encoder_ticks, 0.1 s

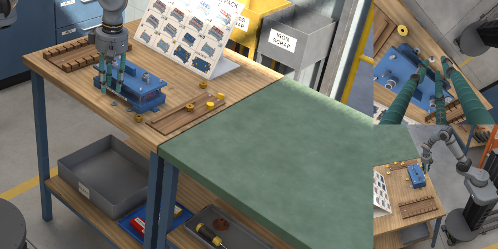R joints 45 2 35 115 -10 36 -146, 399 -360 933, -1 0 -100, -100 0 1, 40. Torso joints 818. Base. Camera -559 -1476 1812, 64 52 -57, 68 -73 10
2562,2070,2444,3355,1938,2457,388,40,818,0,0,2048

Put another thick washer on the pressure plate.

2560,2075,2495,3369,1955,2371,410,40,818,0,0,2048
